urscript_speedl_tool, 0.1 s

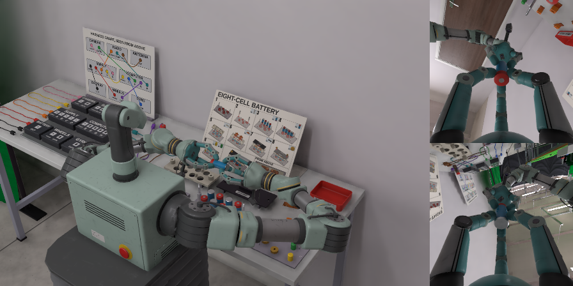R 11 1035 1434, -83 4 55, -41 -71 -57, 22, tips 0 -20 147, 17 9 147, -16 9 147. L -31 1034 1463, 81 1 -59, 29 86 41, 20, tips 0 19 146, 16 -9 146, -13 -8 146. Base. Camera 1263, -1 55 84, 100 3 0

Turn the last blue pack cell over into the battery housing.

speedl(in_tool([0.000, 0.000, 0.000, 0.00, 0.00, 0.00]), a=5) # right
rq_move(245) # right
set_thumb([0.000, 0.021, -0.010]) # right
set_index([-0.018, -0.016, -0.008]) # right
set_middle([0.027, -0.011, -0.018]) # right
speedl(in_tool([0.000, 0.000, 0.000, 0.00, 0.00, 0.00]), a=5) # left
rq_move(247) # left
set_thumb([0.000, 0.035, 0.015]) # left
set_index([0.046, -0.029, 0.030]) # left
set_middle([-0.045, -0.025, 0.030]) # left
set_base([0.000, 0.000, 0.00])
